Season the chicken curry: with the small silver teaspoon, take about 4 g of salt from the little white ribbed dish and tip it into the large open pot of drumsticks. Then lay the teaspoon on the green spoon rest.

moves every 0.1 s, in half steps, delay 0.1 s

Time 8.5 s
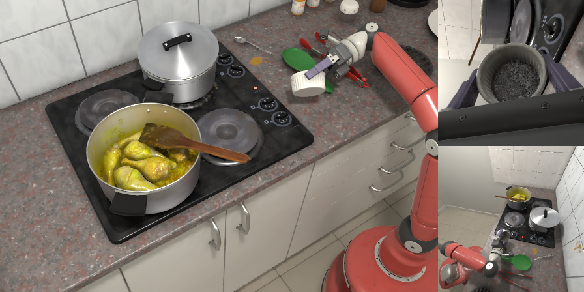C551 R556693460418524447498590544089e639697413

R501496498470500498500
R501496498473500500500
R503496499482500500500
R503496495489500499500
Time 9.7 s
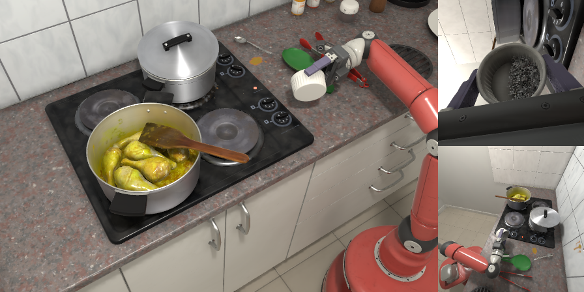C551 R556692456419511443499598521089e640697413

R496504516
R505498455
R507492481
R501498547
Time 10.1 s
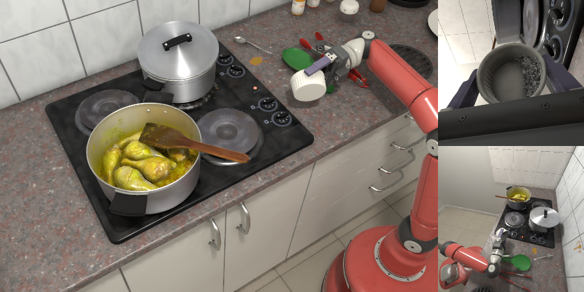C551 R556692456419511443499598521089e640697413

R496504538
R501500485
R506494467504500502500
R503496486511500501500
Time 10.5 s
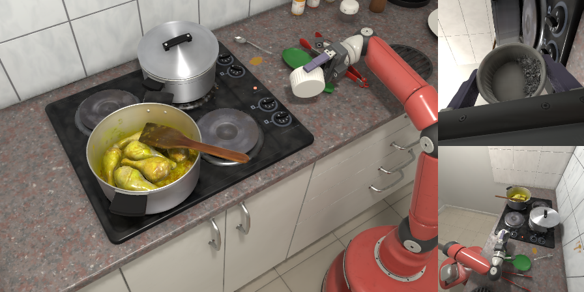C551 R555693460419511443499598521089e637697415

R502500501518500500500
R502500501524500501500
R503500499531500505500
R502500501536500505500
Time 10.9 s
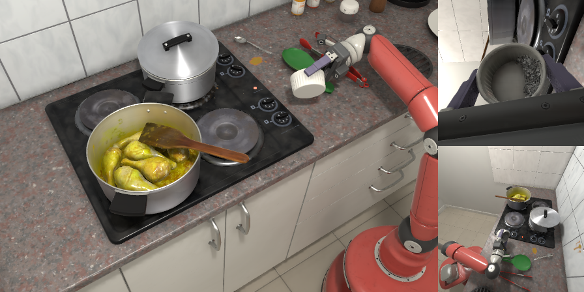C551 R555693460419519445498593536089e638697414

R502502501537500503500
R502504501535500502500
R502508501535500502500
R502514501537500503500
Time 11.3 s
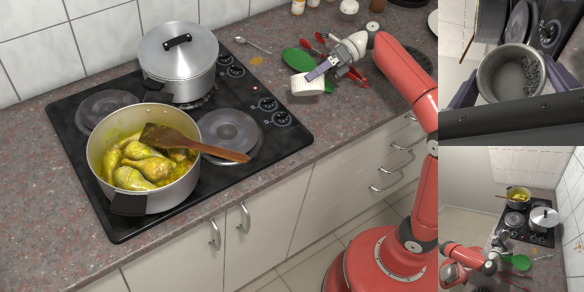C551 R555694460418532452496580559089e640697412

R503518499537500503500
R502520501537500503500
R502520501537500503500
R504522502537500503500
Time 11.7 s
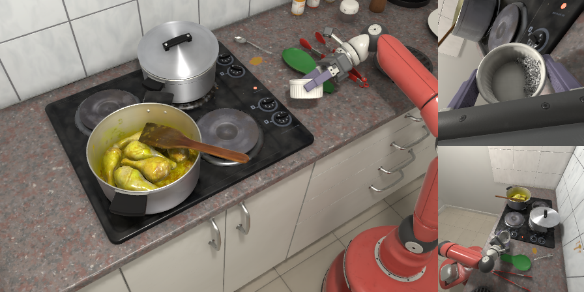C551 R555699460417542462495561579089e643696409

R504520502537500503500
R503520504538502501500
R501520503538502501500
R502520501537500503500
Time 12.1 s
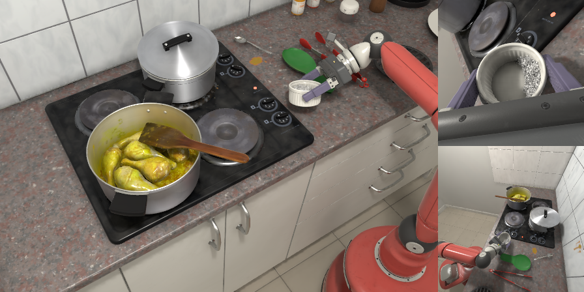C551 R555704461417550476495536593089e649695405

R504522502535500502500
R504520502535500502500
R501520503530500502500
R502520501523500503500
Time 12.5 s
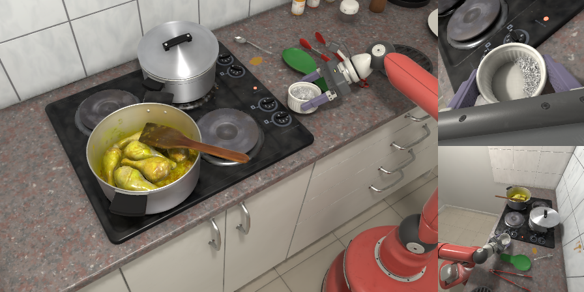C551 R555709462416553490494510599089e656695401

R502518501514500503500
R502514501507500499500
R502510501503500499500
R502506501
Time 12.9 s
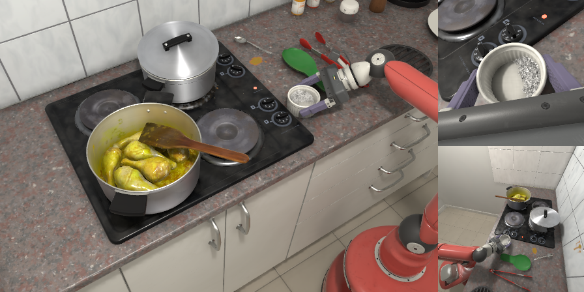C551 R555713462416553495494500600089e659695399

hold
R500500500
hold
hold
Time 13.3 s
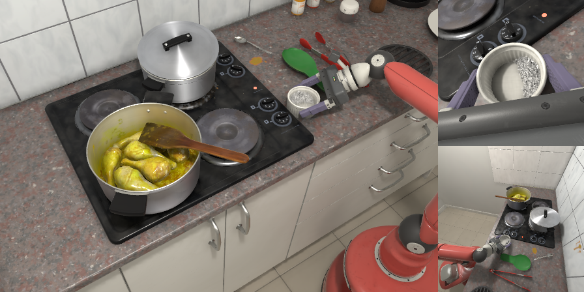C551 R555713462415553495494500600089e660695398

R500500500500500500521
hold
hold
hold
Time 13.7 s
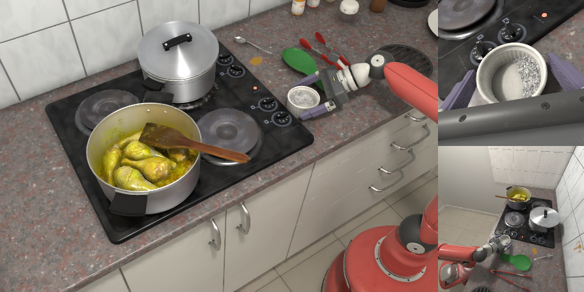C551 R555713462415553495494500600110e660695398

R502494501
R504484500
R508468502
R511450501
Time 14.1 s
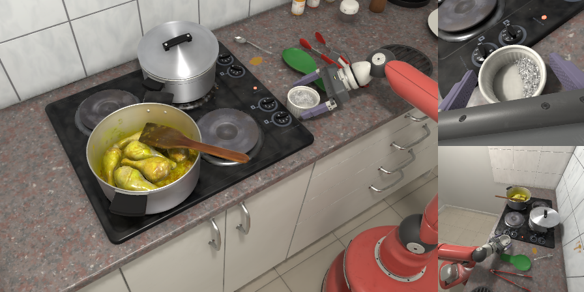C551 R556711462415553495494500600110e659695398

R508440506500502500494
R504440518500506500500
R496452538500512500484
R485474560500520500500
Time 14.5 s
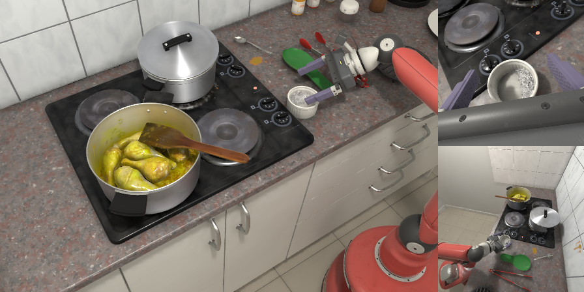C551 R557699464415553498497500600098e657695400

R475494579500526500477
R469506592500530500500
R466512595500534500474
R465514596500534500500
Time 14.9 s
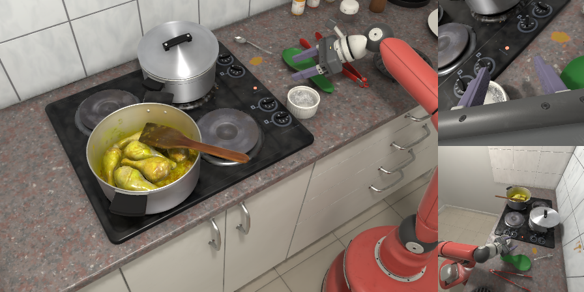C551 R551698482417554514517500599061e648695405

R467512596500534500482
R466512597500534500500
R467512596502534501496
R467514596500534500500
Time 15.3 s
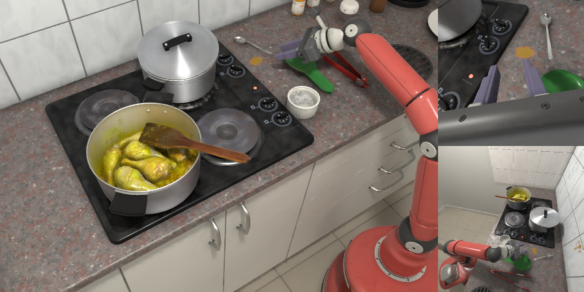C551 R544701503423555534541500591031e636697413

R468512589500532500500e426528541
R473510580502528501500
R476506560502522501500
R488504541500516500500
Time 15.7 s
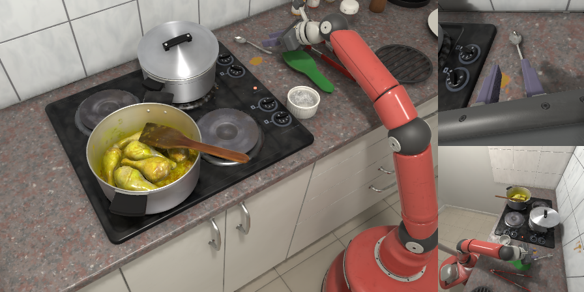C551 R537704522433555550560500580032e621703422

R495502522500510500500
R500498509
hold
hold
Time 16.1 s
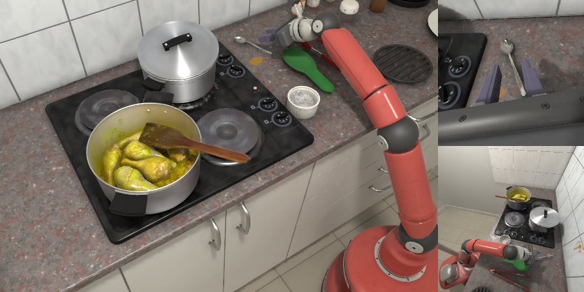C551 R535704526436555554565500576032e616706426

R501500498
hold
hold
R504496497
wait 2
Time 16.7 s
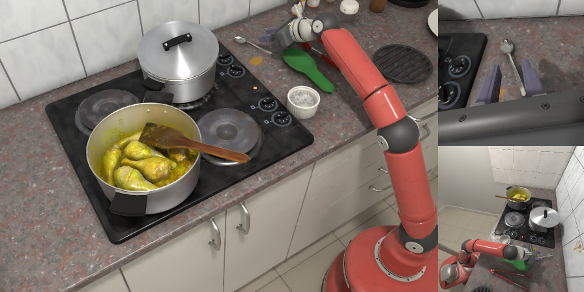C551 R535705526436555554565500576032e616706426

hold
R497502501
R494508504
R488516510
R484522514500498500500
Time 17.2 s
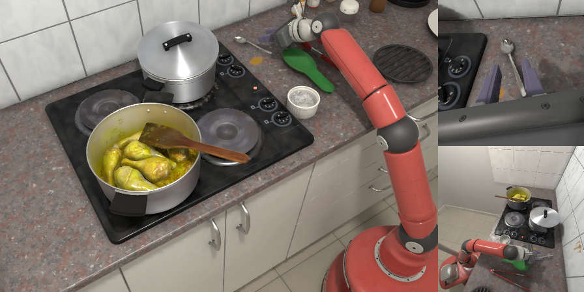C551 R535705526436555554565500576032e615707427

R478528518
R475530519
R478528516
R484524514
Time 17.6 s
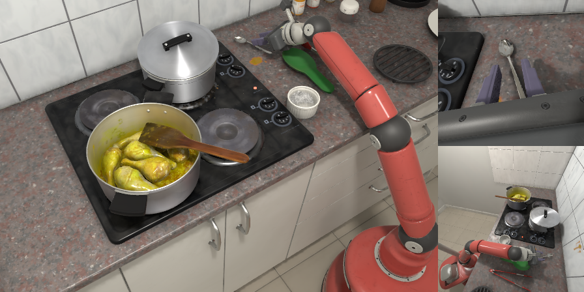C551 R530712530436555553564500577032e612710430

R488518510
R493514505
R497508501
R497506501
